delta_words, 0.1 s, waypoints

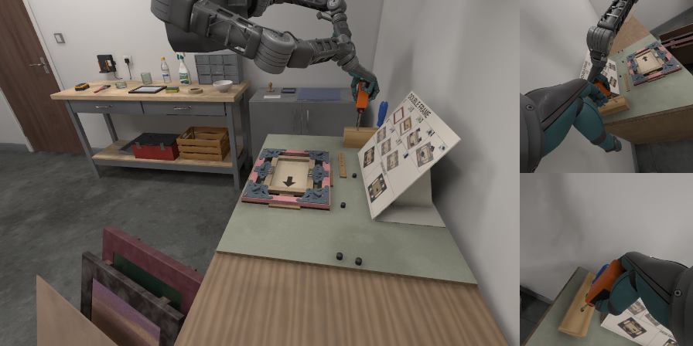R 403 327 1101, 5 100 5, 97 -4 -24, 36, tips 16 20 125, 24 71 125, 7 71 125, -10 44 56. L 348 196 1334, 1 100 -1, -12 1 99, 80, tips 14 0 125, 23 -94 126, 6 -94 125, -10 -40 66. Base. Camera 1392, -2 52 86, 100 5 0

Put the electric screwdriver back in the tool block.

R down 1 away 1 ccw 1 close 15t503535488i498482494m499484494r500499500 L right 1 tipright 1 open 1t500499500i500500500m500500500r500500499 B500500500
